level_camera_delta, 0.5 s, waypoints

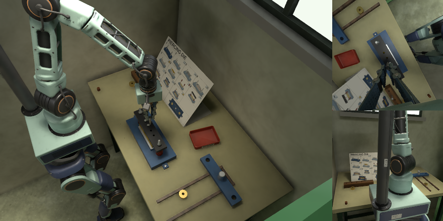R -55 885 635, 0 100 1, -97 0 -23, 12. Base. Camera 1099, 1 80 60, 100 -2 0

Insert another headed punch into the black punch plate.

R502516487499500500488
